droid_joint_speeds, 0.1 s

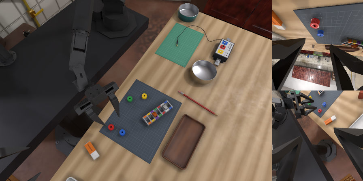R joints 27 -13 124 55 49 121, 324 -193 168, 12 76 -64, 85 -41 -33, 66. L joints 66 24 96 -60 41 87, 387 32 62, 72 -20 -66, 32 95 6, 51. Camera 559 -82 645, -25 38 -89, 82 57 1

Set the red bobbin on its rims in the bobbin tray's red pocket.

[0.00, 0.00, 0.00, 0.00, 0.00, 0.00, 0.00, 0.00, 0.03, -0.01, -0.04, 0.00, 0.09, 0.30]
